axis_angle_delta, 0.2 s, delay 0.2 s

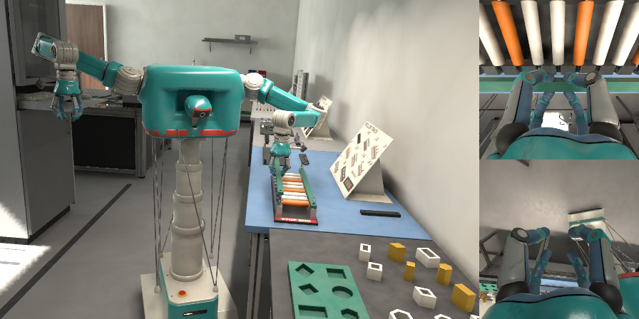R 303 -481 304, 1 -1 -100, -57 82 -1, 42, tips 0 -28 123, 28 0 123, 0 27 123, -28 0 123. L 408 279 104, 0 0 -100, 91 41 0, 25, tips 0 19 121, 19 0 122, 0 -20 122, -20 0 122. Base. Camera 1729 -327 559, -91 30 -27, 30 95 6

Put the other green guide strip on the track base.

right gripper: 4.2; thumb: 0.0 0.0 0.0; index: 0.0 0.0 0.0; middle: 0.0 0.0 0.0; ring: 0.0 0.0 0.0
left position: 0.0 0.1 -1.0; rotation: -0.57 0.82 0.07 0.4; gripper: 1.0; thumb: 0.0 -2.2 -1.3; index: -3.2 0.0 -2.2; middle: 0.0 3.2 -2.3; ring: 3.2 0.0 -2.2
base: 0.0 0.0 0.0
